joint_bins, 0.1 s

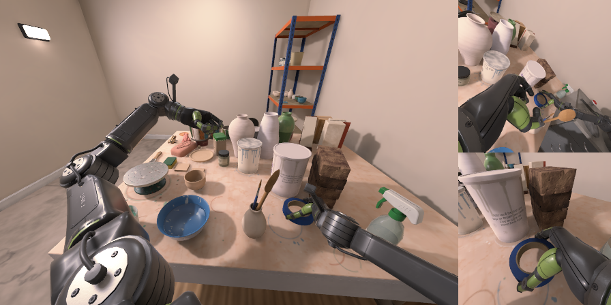R joints 87 1 -102 80 -144 45 -56, 550 207 62, 8 65 -76, 100 -7 4, 96, tips 17 -17 121, 21 105 125, 3 103 128, -17 140 103, -37 122 87. L joints 101 96 -72 78 141 -82 30, 380 478 343, 6 -93 -36, -98 -13 18, 16, tips 17 -25 106, 17 -68 107, 6 -43 74, -10 -40 66, -21 -39 59. Torso joints 325. Camera 82 73 522, 58 66 -47, 75 -66 0

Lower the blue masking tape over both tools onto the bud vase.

137 130 131 131 142 128 118 241 128 128 128 128 128 128 128 128 128 128 128 128 128 128 128 128 128 128 128 128 128 128 44 128 128 128 128 128 128 128 128 128 128 128 128 128 128 128 128
